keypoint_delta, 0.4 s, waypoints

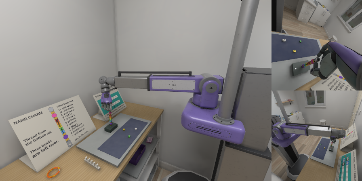R -192 427 849, -1 100 0, 31 1 -95, 7, tips 17 29 104, 18 66 105, 7 36 86, -9 32 78, -18 32 70. Camera 1398, 0 30 95, 100 0 0

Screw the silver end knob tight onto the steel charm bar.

R499500501501499490503499506t500505500i500493499m500500500r500499498l500500501
